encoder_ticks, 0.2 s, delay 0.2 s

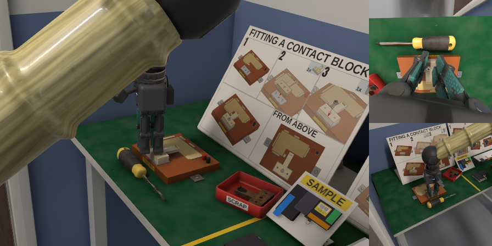R joints 136 30 44 105 -55 -66 -92, 719 -131 59, 0 0 -100, 60 80 0, 21. Torso joints 407. Base. Camera 48 -749 529, 72 56 -42, 63 -78 4
3592,2386,2544,3242,1428,1301,999,21,407,0,0,2048

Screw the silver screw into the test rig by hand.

3535,2446,2629,3247,1357,1234,469,21,408,0,0,2048
